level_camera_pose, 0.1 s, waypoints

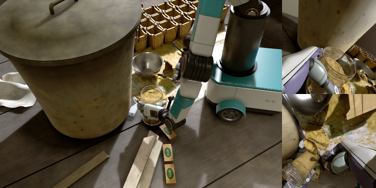R 128 1073 1113, -43 12 -90, -3 99 15, 0, tips 16 41 121, 24 53 121, 6 55 122, -8 29 64, -17 31 56. L 4 1070 962, 5 44 90, 100 -6 -3, 93, tips 11 11 120, 22 -113 114, 3 -106 122, -13 -105 119, -28 -97 101. Camera 1204, -3 72 69, 100 4 0
R532768528457512410497599515000t500500500i500500500m500500500r500500500l500500500 L501768491505544590600494497093t500500500i500500500m500500500r500500500l500500500

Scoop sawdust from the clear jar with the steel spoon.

Rt502512495i498493498m500496498r500500499l501500501 L501768491504544590600494498092t501496500i500499500m501508502r500501500
